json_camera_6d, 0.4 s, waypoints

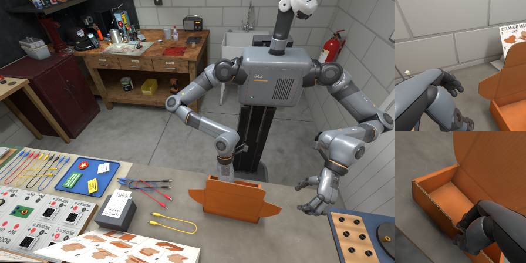R 141 237 871, 8 53 84, -4 85 -53, 0, tips 17 37 123, 24 52 124, 6 49 123, -12 45 119. L 362 231 656, -45 58 68, 16 -70 70, 57, tips 17 -9 124, 27 -82 125, 6 -83 125, -16 -83 121. Base. Camera 831, -4 -71 -70
{"right": {"position": [0.141, 0.237, 0.871], "rotation": [0.996, -0.008, -0.092, -0.042, 0.845, -0.533], "gripper": 0.000, "thumb": [0.017, 0.037, 0.123], "index": [0.024, 0.052, 0.124], "middle": [0.006, 0.049, 0.123], "ring": [-0.012, 0.045, 0.119]}, "left": {"position": [0.362, 0.231, 0.656], "rotation": [-0.881, -0.420, -0.218, 0.160, -0.699, 0.697], "gripper": 0.057, "thumb": [0.017, -0.009, 0.124], "index": [0.027, -0.082, 0.125], "middle": [0.006, -0.083, 0.125], "ring": [-0.016, -0.083, 0.121]}, "base": [0.000, 0.000, 0.000]}

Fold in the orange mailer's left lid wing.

{"right": {"position": [0.141, 0.242, 0.882], "rotation": [0.996, -0.007, -0.091, -0.042, 0.855, -0.516], "gripper": 0.000, "thumb": [0.022, 0.071, 0.105], "index": [0.022, 0.032, 0.114], "middle": [0.006, 0.042, 0.120], "ring": [-0.012, 0.043, 0.118]}, "left": {"position": [0.351, 0.244, 0.634], "rotation": [-0.736, -0.536, -0.412, 0.114, -0.699, 0.706], "gripper": 0.048, "thumb": [0.017, -0.014, 0.124], "index": [0.027, -0.077, 0.125], "middle": [0.006, -0.078, 0.125], "ring": [-0.016, -0.078, 0.121]}, "base": [0.000, 0.000, 0.000]}
